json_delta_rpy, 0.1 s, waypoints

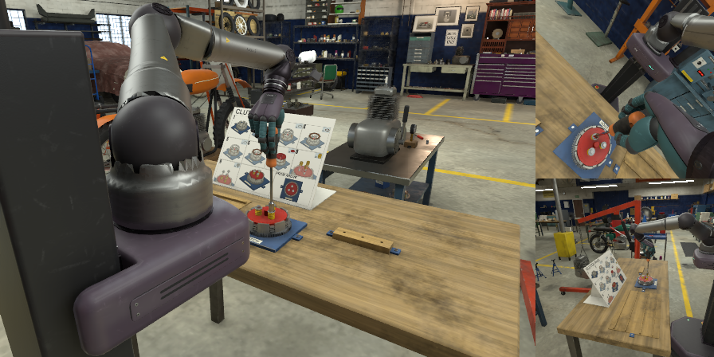R 495 145 240, 1 0 -100, -95 -32 -1, 24, tips 15 27 124, 24 66 125, 6 66 125, -10 43 56, -22 42 51. Base. Camera -222 -419 489, 73 59 -34, 63 -78 0

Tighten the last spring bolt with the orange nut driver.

{"arm": {"position": {"x": 0.1, "y": -0.8, "z": -0.2}, "rotation": {"roll": 0.2, "pitch": 0.3, "yaw": -0.7}, "grip": 0.10, "thumb": {"thumb_x": 2.8, "thumb_y": 14.9, "thumb_z": -3.9}, "index": {"index_x": -1.0, "index_y": -6.0, "index_z": -1.2}, "middle": {"middle_x": -0.1, "middle_y": -7.8, "middle_z": -2.9}, "ring": {"ring_x": -0.3, "ring_y": -0.6, "ring_z": 0.2}, "little": {"little_x": 0.7, "little_y": -0.8, "little_z": 0.6}}, "base": {"forward": 0.0, "left": 0.4, "turn_left": 0.0}}
